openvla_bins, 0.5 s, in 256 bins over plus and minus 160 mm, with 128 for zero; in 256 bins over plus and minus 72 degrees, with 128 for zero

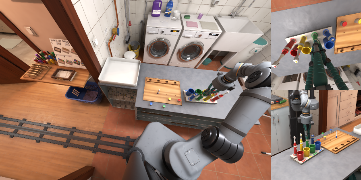R 605 32 774, 0 49 87, -91 36 -21, 13. Base. Camera 839, 0 -50 -87

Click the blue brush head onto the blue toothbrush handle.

128 128 128 128 128 128 49 128 128 128
